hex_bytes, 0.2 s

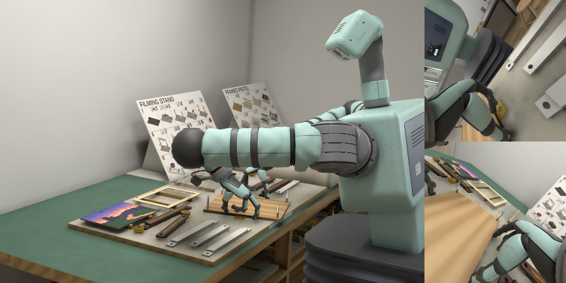R 142 531 1774, -6 97 -24, -95 1 32, 49, tips 16 -8 104, 19 78 106, 5 29 78. L 93 533 1580, 7 97 24, -93 -2 36, 40, tips 5 -1 103, 16 -26 74, 4 -80 105. Base. Camera 560, 1 20 98, 100 -4 0

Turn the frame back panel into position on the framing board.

8008008008008008007C27EE87980E80481C7EE8008008008008017FB80080080074882883680C800800800800800800800800800
